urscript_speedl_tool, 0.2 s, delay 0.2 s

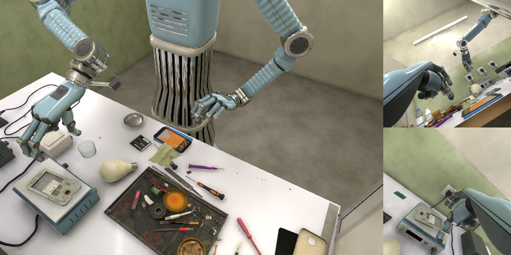R -339 484 401, -8 99 -11, -53 -14 -83, 96, tips 16 33 127, 25 145 127, 6 145 127, -9 63 72, -21 60 62. L 37 592 612, -62 57 -54, 37 82 44, 23, tips 16 -69 128, 25 -109 127, 6 -108 127, -9 -63 72, -21 -61 62. Camera 679, 1 72 69, 100 -2 0

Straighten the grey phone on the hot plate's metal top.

halt
